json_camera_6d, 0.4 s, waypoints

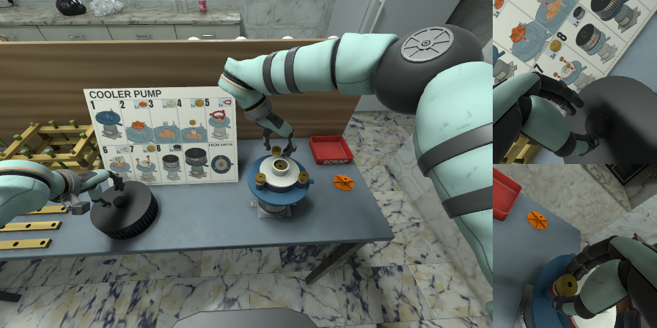R 80 -39 527, -1 65 76, 93 29 -24, 31, tips 13 18 104, 20 61 105, 5 61 105. L -347 82 518, -1 65 76, -13 75 -65, 36, tips 13 -15 104, 20 -63 105, 5 -63 105. Base. Head -2 41. Camera 551, 1 -65 -76
{"right": {"position": [0.080, -0.039, 0.527], "rotation": [0.373, -0.702, 0.607, 0.928, 0.288, -0.237], "gripper": 0.031, "thumb": [0.013, 0.018, 0.104], "index": [0.020, 0.061, 0.105], "middle": [0.005, 0.061, 0.105]}, "left": {"position": [-0.347, 0.082, 0.518], "rotation": [0.991, 0.104, -0.079, -0.131, 0.749, -0.650], "gripper": 0.036, "thumb": [0.013, -0.015, 0.104], "index": [0.020, -0.063, 0.105], "middle": [0.005, -0.063, 0.105]}, "base": [0.000, 0.000, 0.000], "head": [-0.041, 0.717]}

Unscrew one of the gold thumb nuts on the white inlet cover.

{"right": {"position": [0.080, -0.040, 0.528], "rotation": [0.951, -0.231, 0.205, 0.308, 0.722, -0.619], "gripper": 0.032, "thumb": [0.012, 0.018, 0.104], "index": [0.020, 0.061, 0.105], "middle": [0.005, 0.061, 0.105]}, "left": {"position": [-0.346, 0.082, 0.518], "rotation": [0.992, 0.104, -0.078, -0.130, 0.751, -0.647], "gripper": 0.036, "thumb": [0.013, -0.015, 0.104], "index": [0.020, -0.064, 0.105], "middle": [0.005, -0.063, 0.105]}, "base": [0.000, 0.001, 0.000], "head": [-0.040, 0.717]}
